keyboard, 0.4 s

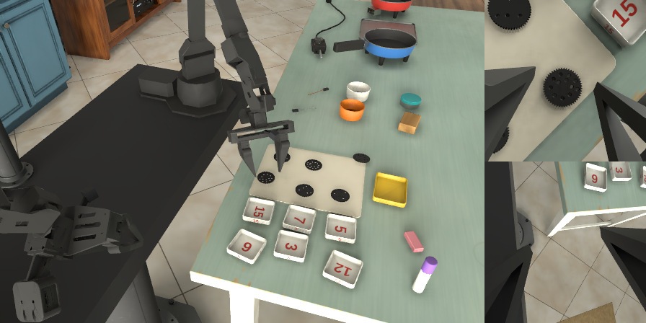R -187 482 375, 45 81 37, 89 -40 -21, 66. L 55 605 689, 14 89 -44, -96 2 -28, 57. Camera 635, 0 64 76, 100 0 0

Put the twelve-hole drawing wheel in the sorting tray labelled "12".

L> a2 f15 w3 k1 q1
